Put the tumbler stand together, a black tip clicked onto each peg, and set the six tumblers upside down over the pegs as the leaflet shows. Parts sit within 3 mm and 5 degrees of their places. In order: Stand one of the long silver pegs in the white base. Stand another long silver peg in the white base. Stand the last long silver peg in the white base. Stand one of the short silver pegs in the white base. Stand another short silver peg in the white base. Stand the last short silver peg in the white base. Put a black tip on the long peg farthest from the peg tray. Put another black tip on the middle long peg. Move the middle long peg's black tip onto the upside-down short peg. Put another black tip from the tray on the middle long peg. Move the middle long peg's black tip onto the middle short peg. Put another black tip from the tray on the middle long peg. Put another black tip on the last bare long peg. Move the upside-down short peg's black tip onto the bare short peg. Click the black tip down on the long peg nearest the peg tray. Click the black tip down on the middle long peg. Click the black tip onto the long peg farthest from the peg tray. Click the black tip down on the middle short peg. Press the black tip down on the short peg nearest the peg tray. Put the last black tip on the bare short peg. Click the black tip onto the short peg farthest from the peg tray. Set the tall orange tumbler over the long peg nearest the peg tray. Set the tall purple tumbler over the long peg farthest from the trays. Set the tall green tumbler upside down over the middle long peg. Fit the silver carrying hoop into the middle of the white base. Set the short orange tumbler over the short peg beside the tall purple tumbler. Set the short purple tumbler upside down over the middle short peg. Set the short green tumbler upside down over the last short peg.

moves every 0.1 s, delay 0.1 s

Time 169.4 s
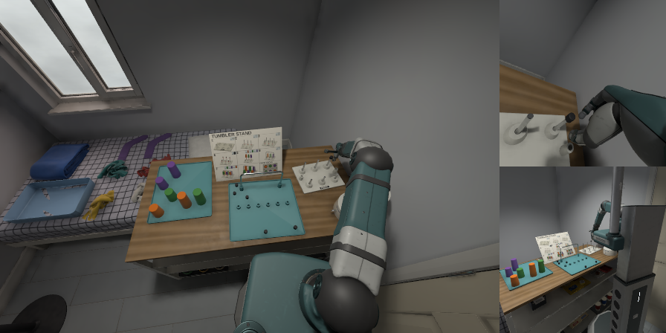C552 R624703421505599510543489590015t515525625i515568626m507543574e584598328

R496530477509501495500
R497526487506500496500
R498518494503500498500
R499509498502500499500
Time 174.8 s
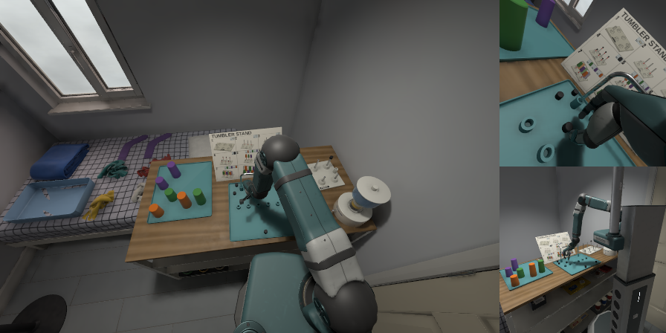C552 R497725374500600499465500594015t515525625i515568626m507543574e519587328

R499508500500499500500
R497516500
R498519500
R499516501
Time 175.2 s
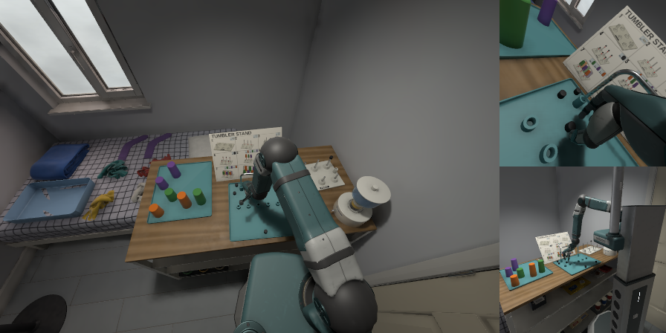C552 R496728374500600499464501593015t515525625i515568626m507543574e518590329

R500511500
R501507500
hold
hold
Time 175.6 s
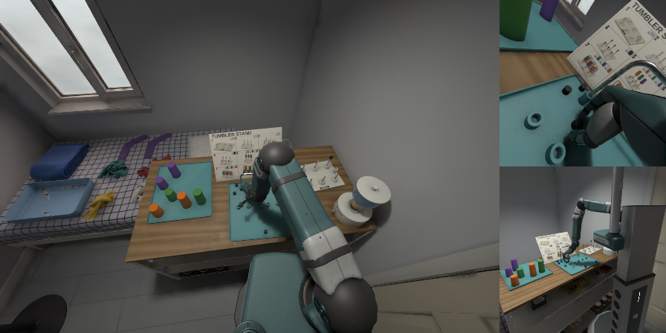C552 R496734374500600499464500593015t515525625i515568626m507543574e518595330

R500500499
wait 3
Rt500506500i500494500
hold
Ri501493500
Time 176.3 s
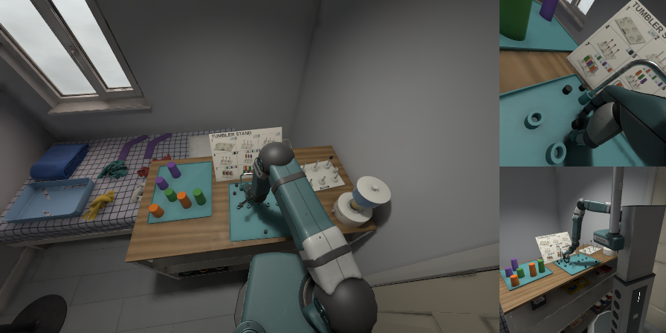C552 R496734374500600500464500593014t515526625i515567626m507543574e518595330

Rt500505500i501493500
Rt500505500i501493500
Rt500504499i500496499m500500499
Rt501508497i501493497m500500497
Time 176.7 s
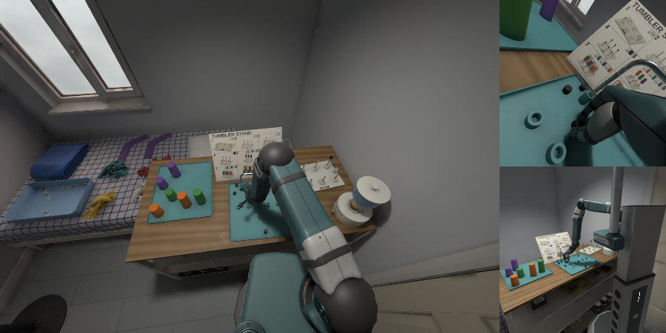C552 R496734374500600500464500593006t515531625i516561627m507543574e518595330

Rt501510496i502491496
R503496500m500500497
R508489499500501500500t500510498i501489497m500500497
R520483498500504500500i501489497m500500497
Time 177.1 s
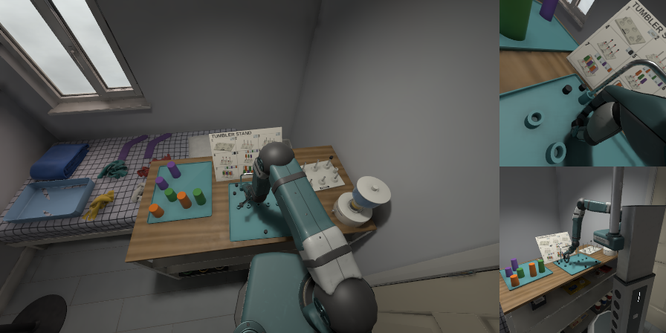C552 R497733374500600499464501593004t516532624i516560626m507543572e518595330

R534479497500507500500m500500497
R544477496500509500500
R549478496500510500500t501511497m500500497
R551480497500511500500
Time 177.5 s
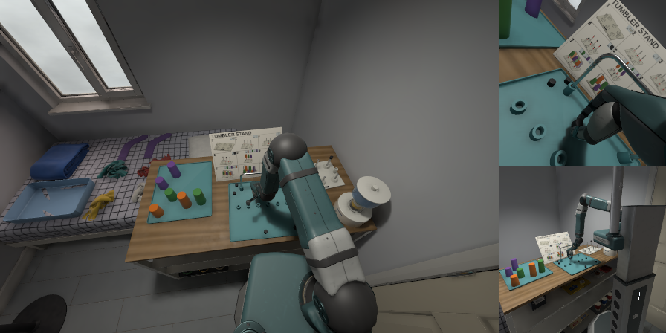C552 R509725373500600500473500596005t515532625i516560626m507544568e526586329

R551481499500511500500
R552482501500511499500m500500497
R553484503500512499500
R554486507500512500500
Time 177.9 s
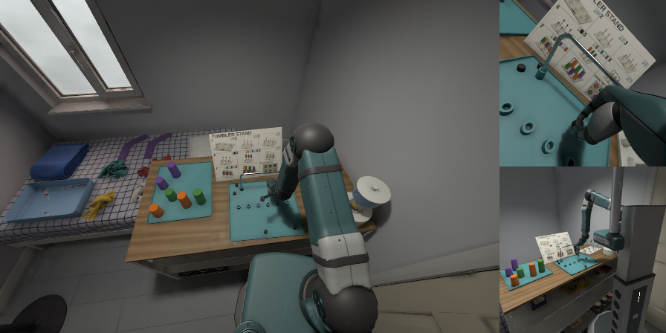C552 R530716372500600500489500599005t515532625i516560626m507544566e539577328

R554487512500512500500m500501499
R551489518500511500500
R548490524500510500500
R546490530500509499500
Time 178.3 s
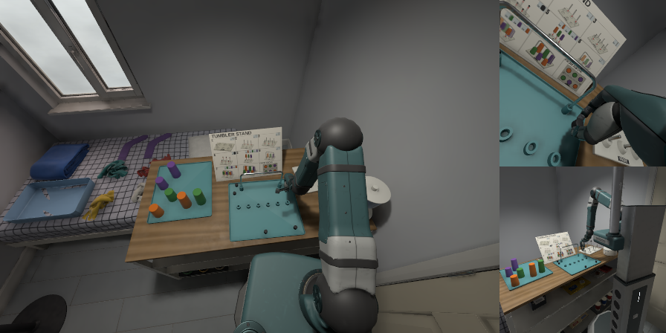C552 R551711377500600500506500600005t515532625i516560626m507544563e552573327

R544490534500507499500
R541491535500507499500
R540492536500506500500
R540492537500506500500
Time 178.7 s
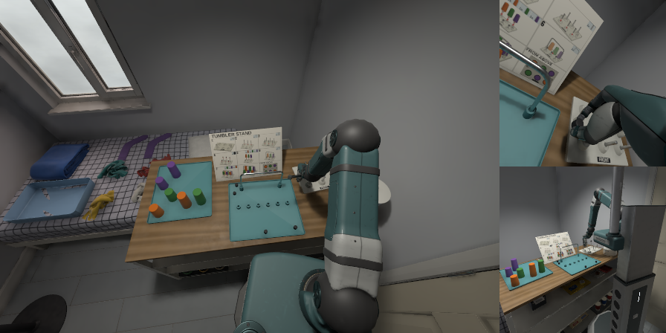C552 R569707391500600500518500598005t515532625i516560626m507545563e561574326

R540493537500505500500
R539494536501505500500
R539495536501505500500
R539497535501504500500
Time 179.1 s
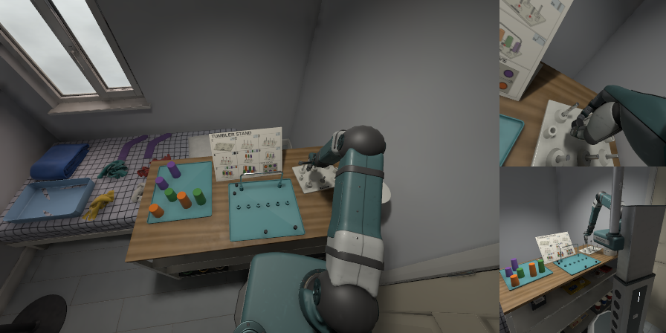C552 R586704407500600499526501597005t515532625i516560626m507545563e568581328

R537500533501504499500
R531502527501503500500
R522503518501502500500
R513503510
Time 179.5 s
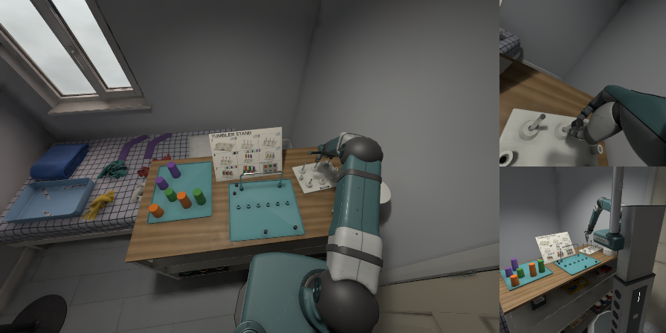C552 R601704421500600500532500595005t515532625i516560626m507545563e574592330

R507502505501501500500
R504501502
hold
hold
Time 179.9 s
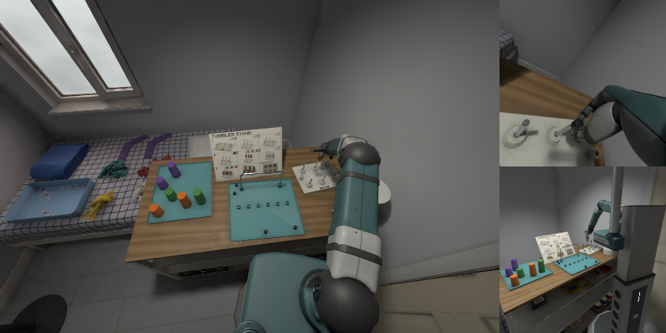C552 R605705424500600500534500594005t515532625i516560626m507545563e576597331

hold
R500504501
R500508502500499500500
R499509502t502511497
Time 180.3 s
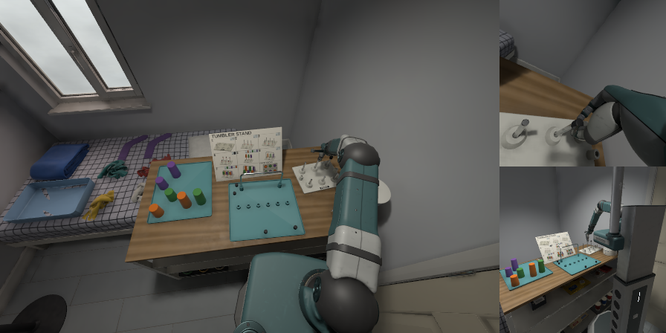C552 R605707425500600500533500594005t515532625i516560626m507545563e576598331

R499508501
R500507500500500500500
R500505500
hold
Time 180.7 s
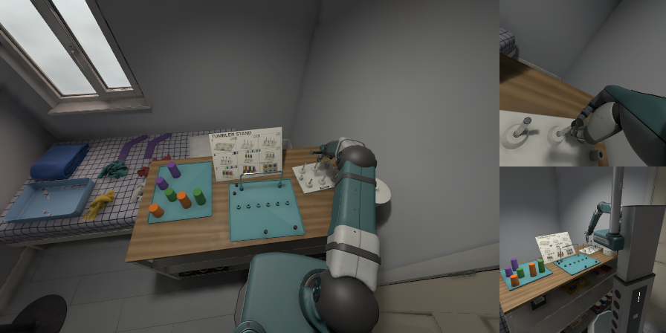C552 R605709425500600500533500594005t516532625i516560626m507545563e576601332

R500501500
hold
hold
Rt501508498i501492498
Rt500503499i500497499
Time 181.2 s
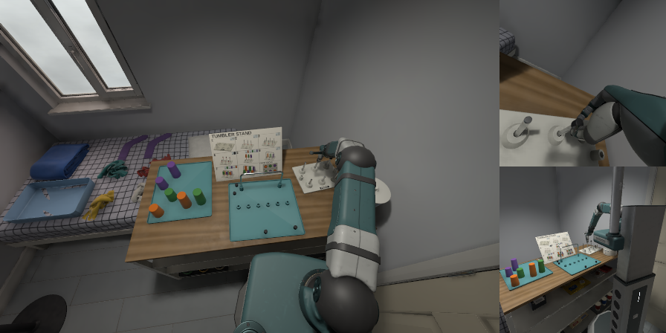C552 R605710425500600500533500594005t516532625i516560626m507545563e576601332

Rt500499500i500501500
Rt500497500i500503500
Rt500495500i500505500
Rt500493499i500508499m500500502
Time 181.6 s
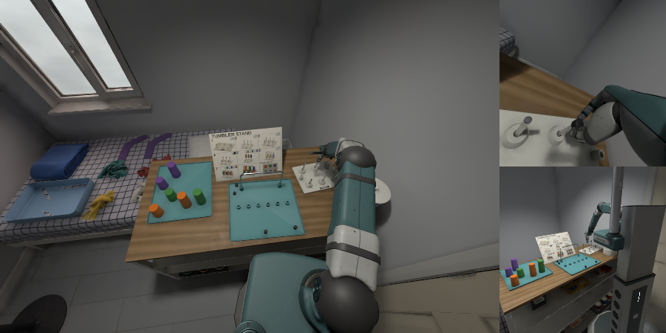C552 R605710425500600500533500594009t516530625i516562626m507545563e576601332

Rt500496500i500505500m500499507
Rt499498500m500499505
R500498500t499500500m499500506
R500491500m499500505
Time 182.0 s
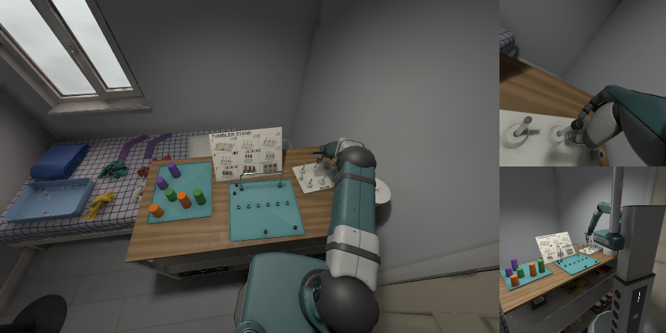C552 R605710425500600500533500594016t516525625i515568626m507544569e576601332

R501484498t500501500m499500505
R503480492503501499500m500500502
R507483485506502498500m500500502
R510495478508503497500m500500501
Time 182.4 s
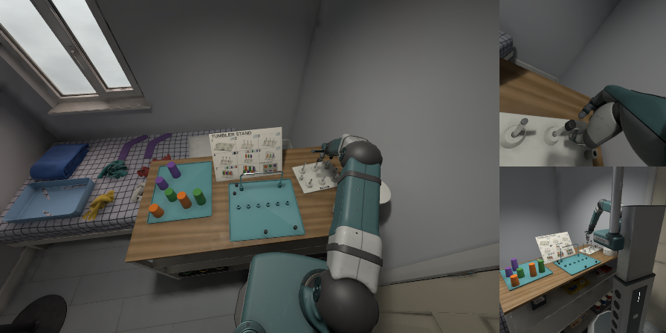C552 R606703423501600503534496594015t515526624i516569626m506544573e576595330

R512510474510503496500
R510523477511503495500
R507529483510502496500
R503526489507501497500
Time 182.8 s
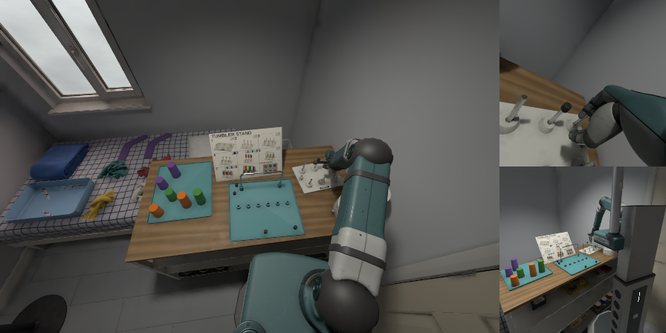C552 R610708414507598518537481591015t515526625i516568626m506543574e579590328

R501517494505500498500
R501509497
R501506498
R500503499500500500500
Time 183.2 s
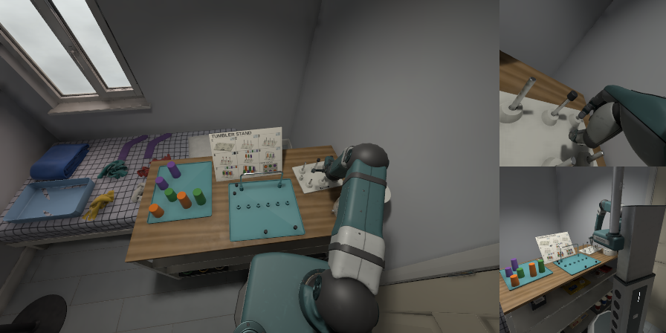C552 R611715412510597524537474589015t515526625i516568626m506543574e580596329

hold
hold
hold
R500491503498500501500
R499482506496499502500
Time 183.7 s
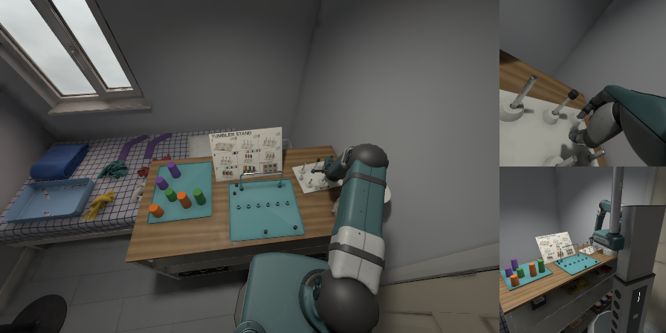C552 R611715411510597524537474589015t515526625i516568626m506543574e580597329

R495472512492499503500
R493467518489498505500
R490475524488497505500
R489489526489497504500
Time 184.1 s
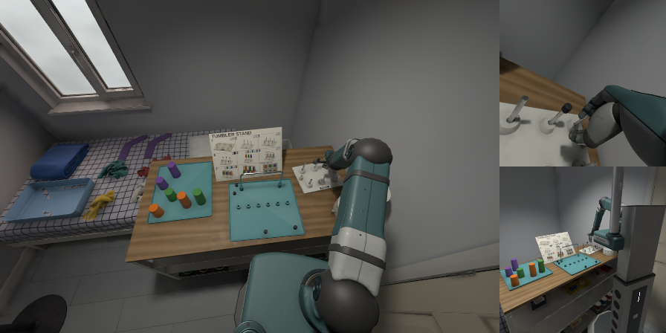C552 R609705416505599514536485592015t515526625i516568626m506543574e578590328

R490504522492497503500
R493515515494498502500
R497518507
R499515502
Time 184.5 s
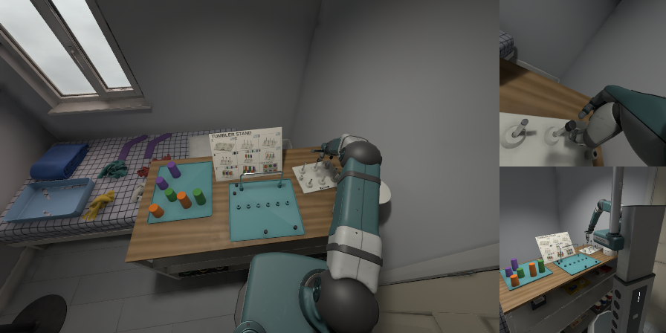C552 R605705424500600500533500594015t515526625i516568626m506543574e576597331

R499509500
R500505500
hold
hold
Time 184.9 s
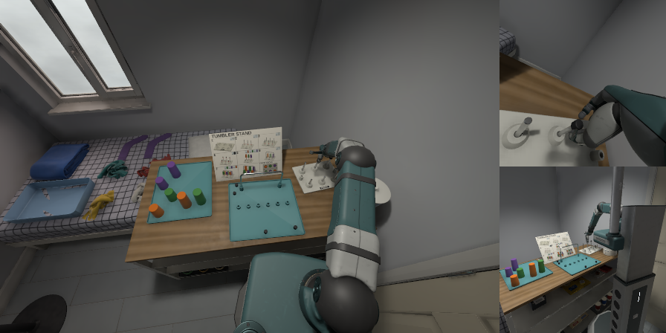C552 R604710425500600500533500594015t515526625i516568626m506543574e576601332

hold
Rt500505500i500493500
hold
Rt500505500i500492499
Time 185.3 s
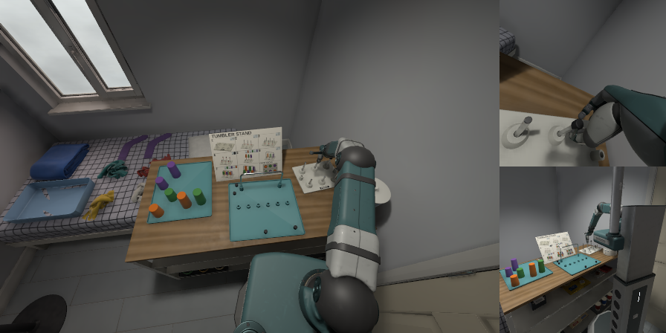C552 R605710425500600500533500594011t515528625i516565626m506543574e576602332

Rt500505500i501492499
Rt500502500i500495500
Rt500504499i500495499
Rt501508497i501492497m500500497
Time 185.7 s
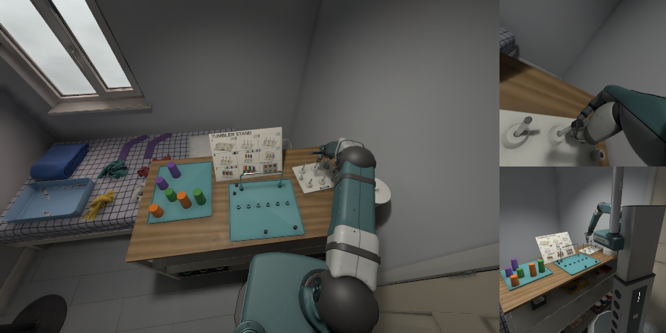C552 R605710425500600500533500594006t515530625i515560626m506543574e576601332

Rt501510496i502491496
R500499500t501512497i502490497m500500497
R500493500m500500497
R501486499t500510498m500500497
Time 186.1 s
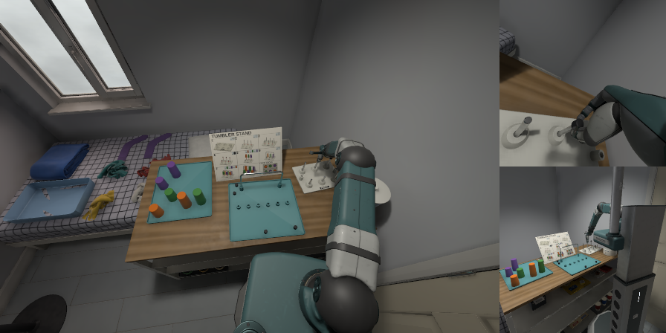C552 R605709425500600500533500594005t516532624i516560626m506544571e576601332

R506481495500501500500i501489497m500500497
R513480490500503500500
R523487482500505500500t501510497m500500497
R532498475500506500500
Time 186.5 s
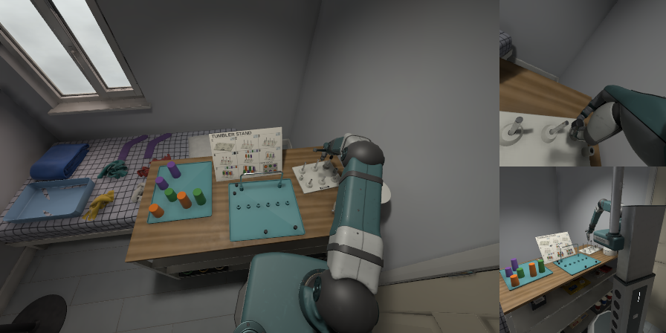C552 R608702422500600501535499593005t515532624i516559626m506544568e577595330

R536511473499507500500
R536519473499507500500m500500497
R532523475500507500500
R528522479500506500500
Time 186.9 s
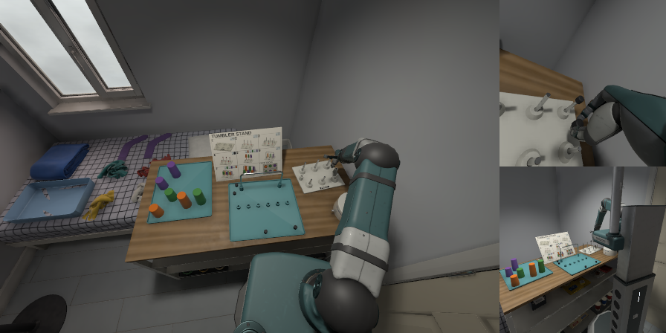C552 R623707411500600500545500589005t515532624i516559626m506544565e584593327

R521517484500504500500m500501498
R514511490
R508506494500501500500
R505503497500501500500
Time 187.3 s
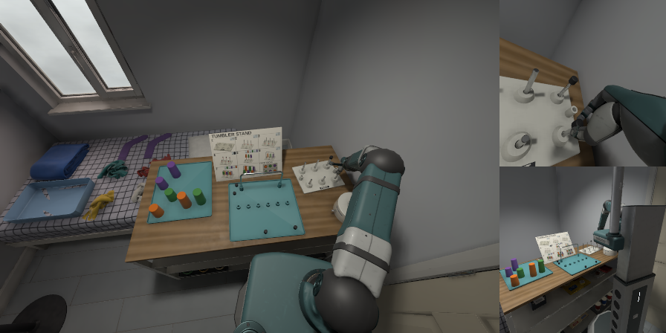C552 R630714405500600500549500587005t515532624i516559626m506545563e589597325

hold
hold
hold
R500504500
R500507500
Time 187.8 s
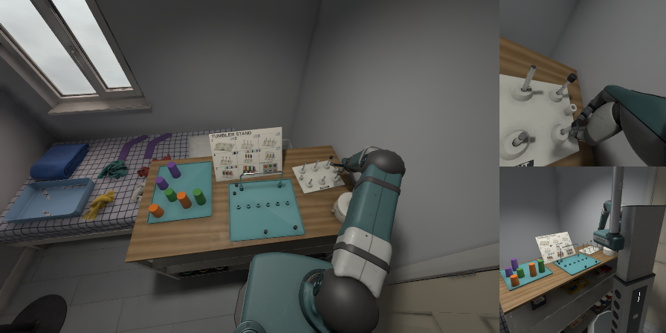C552 R631714404500600500550500587005t515532624i516559626m506545563e590598325

R500509500
R500508500
R500506499
R500504499
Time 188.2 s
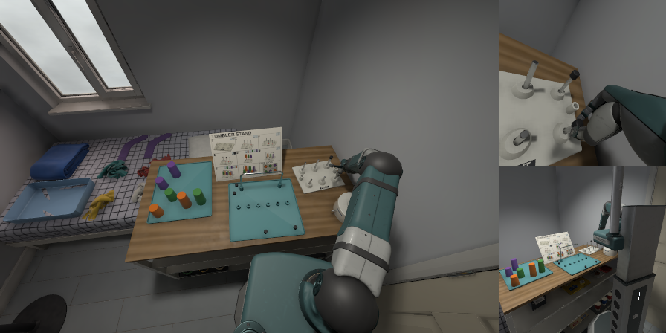C552 R631717404500600500550500587005t515532624i516559626m506545563e590601325

hold
R500501500
hold
hold
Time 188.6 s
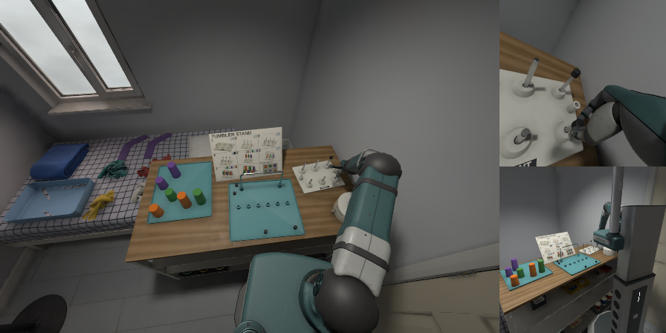C552 R631719404500600500550500587005t515532624i516559626m506545563e590601325

Rt501507498i501492497
Rt500502499i500497499
Rt500499500i500501500
Rt500497500i500503500
Rt500496500i499505500
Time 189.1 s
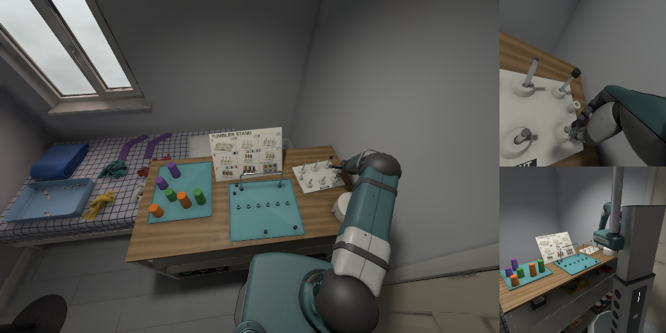C552 R631719404500600500550500587007t515530624i515560626m506545563e590602325

Rt500492500i499510499m500499505
Rt500496500i499507500m500499504
Rt500499500i500503500m500499508
R500499500m500500505
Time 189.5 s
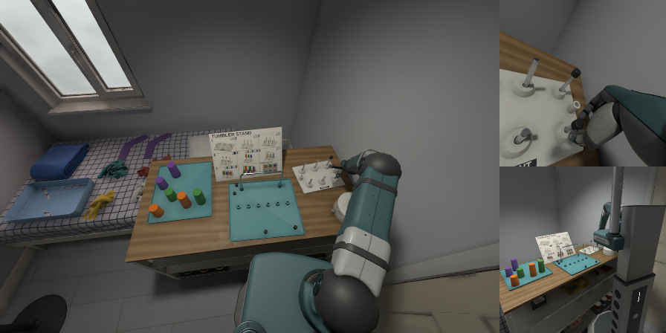C552 R631719404500600500550500587017t515524624i515568625m506544566e590601325

R500491500
R498482498t500501500m500500502
R489480489500499500500m500500502
R479482479m500500502
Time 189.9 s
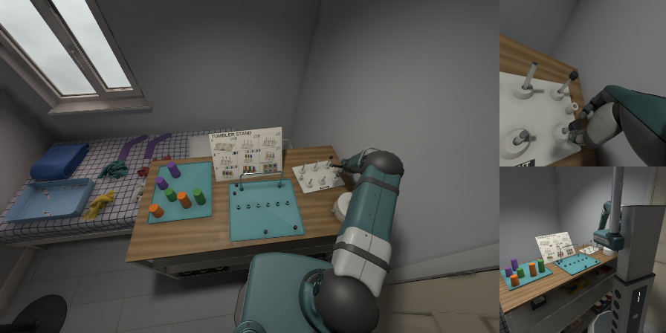C552 R631715404500600500550500587016t515525624i515568626m506544571e590598325

R471486469500498500500m500500502
R466490463500498500500m500500502
R463495461499497500500
R462501461499497500500
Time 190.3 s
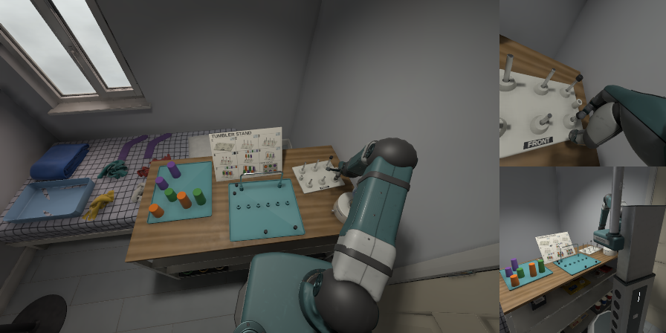C552 R618708390500600501547499588015t515526624i515568626m506543573e585580321

R463508461499497501500
R463513461499497501500
R464515462500497500500
R464517462500496500500
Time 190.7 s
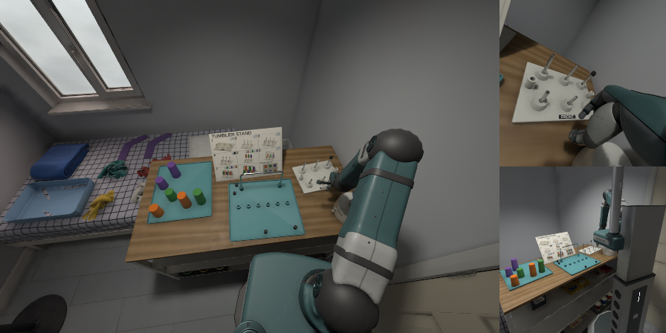C552 R604711375500600500544500590015t515526624i515568626m506543574e582576320

R463515462499496500500
R463513462499496501500
R462511462499495501500
R462510461500495500500
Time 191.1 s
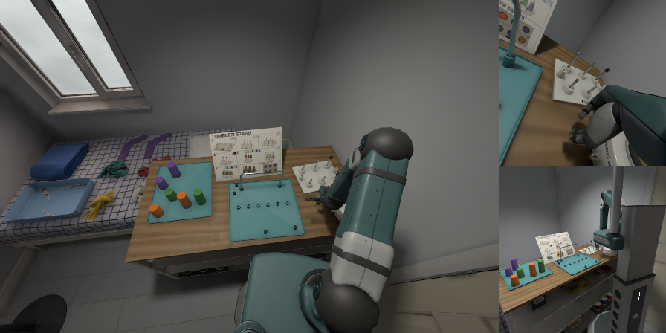C552 R587718357500600500538500593015t515526624i515568626m506543574e577577324

R462510461500494500500
R463511461500494500500
R465510464500493500500
R467510466499493501500
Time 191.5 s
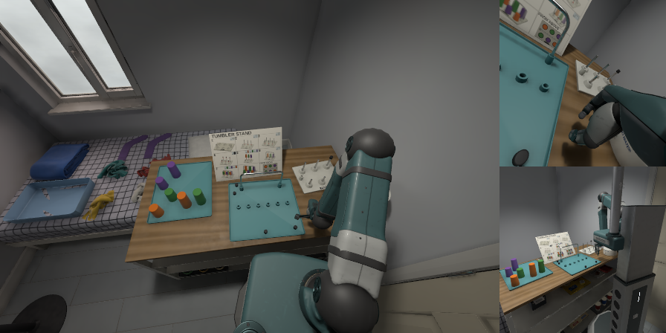C552 R571722340501600501529499596015t515526624i515568626m506543574e571584329

R474508475499495501500
R483505483500496501500
R490503491500497500500
R494502495
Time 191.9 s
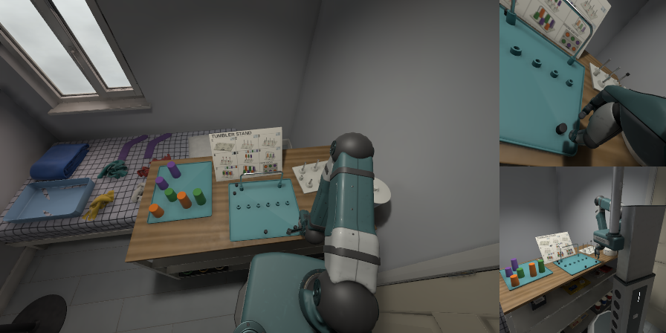C552 R562725330500600500522500598015t515526624i515568626m506543574e566590332

hold
hold
hold
hold
R498508503500499500500
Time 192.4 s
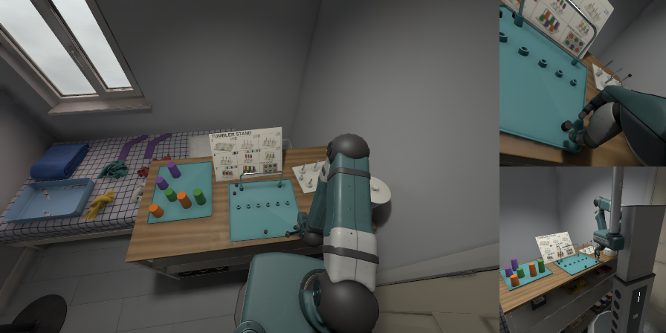C552 R561725329500600500521500598015t515526624i515568626m506543574e566590332

R496516504500498500500
R497519503
R499517501
R500511500
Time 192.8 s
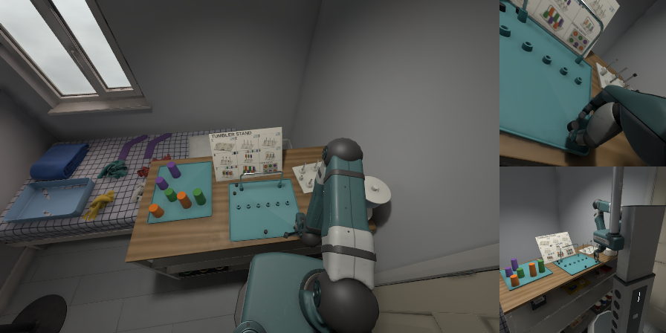C552 R560731330500600500520500598015t515526624i515568626m506543574e565596334

R500506500
hold
R500501500
hold
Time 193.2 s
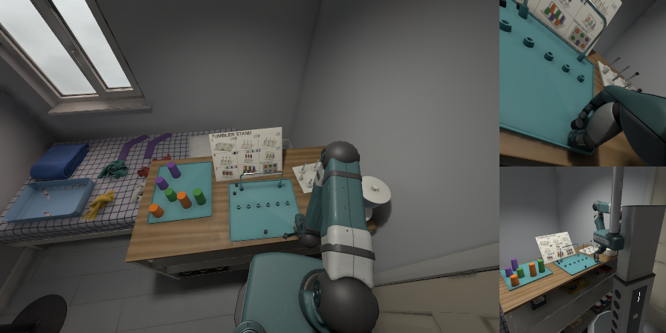C552 R560734330500600500520500598015t515526624i515568626m506543574e565599335

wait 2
Rt500505500i500493500
hold
Rt500505500i501493500
Rt500504500i501493500
Rt500504500i501493500
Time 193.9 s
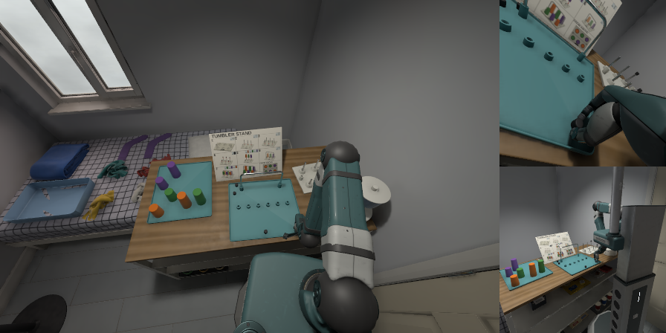C552 R560734330500600500520500598008t515530624i515562626m506544574e565599335

Rt500503499i500495498
Rt501507498i501493497m500500498
Rt501510497i502491496m500500497
R500499500
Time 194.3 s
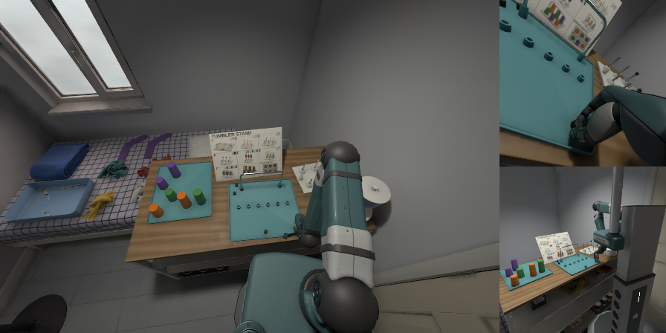C552 R560734330500600500520500598006t515531625i516559626m506544573e565599335

R501491503t501511497i502490497m500500497
R503481508500501500500i501490497m500500497
R509474520500502500500t501510497m500500497
R515471531500503500500
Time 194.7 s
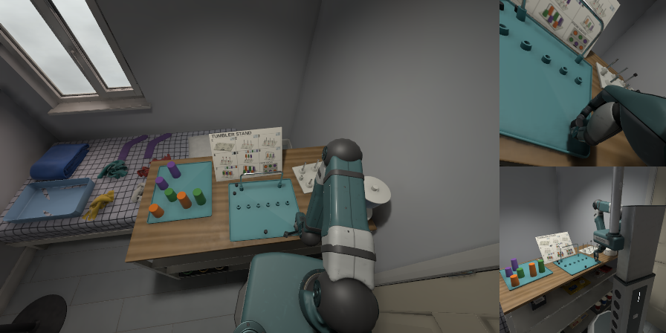C552 R561728333500600500520500598005t515531624i516559626m507544569e565590332

R519471539500503500500m500500497
R521473543500503500500
R522476545500503500500
R522478545500503500500m500500497
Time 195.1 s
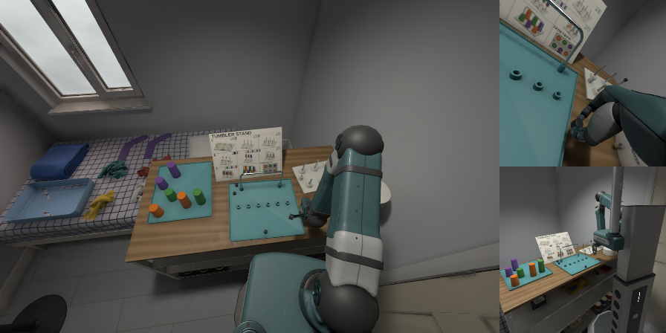C552 R568718348500600500524500597005t515532624i516559626m507544567e567578327

R523481546
R523483547500502500500
R523486547500502500500m500501498
R523488547500502500500
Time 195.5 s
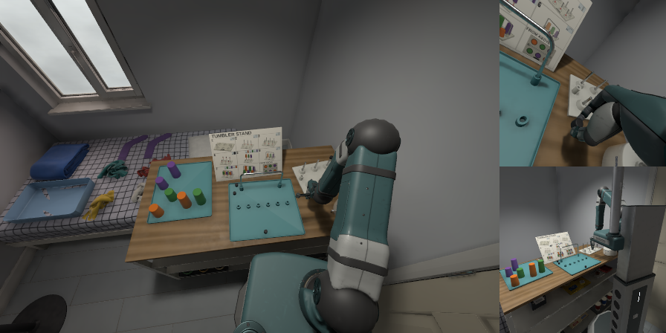C552 R577710367500600500528500596005t515532624i516559626m507544564e568571323

R523489548
R524490548501501500500
R524491548501502500500
R524493548
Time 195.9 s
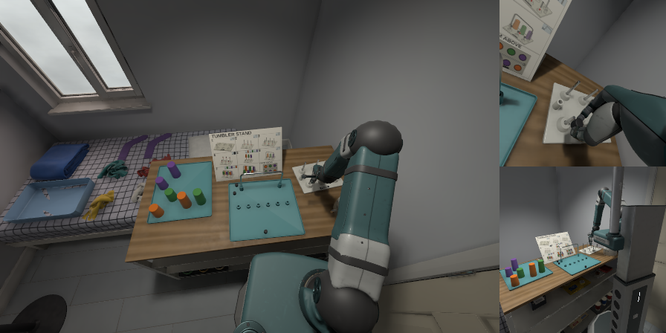C552 R587705388500600499530501595005t515532624i516559626m507545562e571573323

R524495549
R524497548500501500500
R523500546501501500500
R520503542
